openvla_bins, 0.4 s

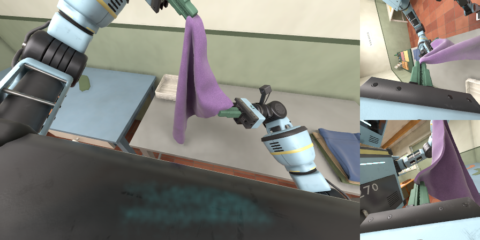R 136 -25 393, -97 1 -26, -19 -70 69, 2. L 24 -251 283, 71 68 18, -37 13 92, 4. Base. Head 12 52. Camera 626, 0 -62 -79

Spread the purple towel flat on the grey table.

156 107 123 141 174 128 1 125 125 134 151 122 109 0 128 128 128 128 128
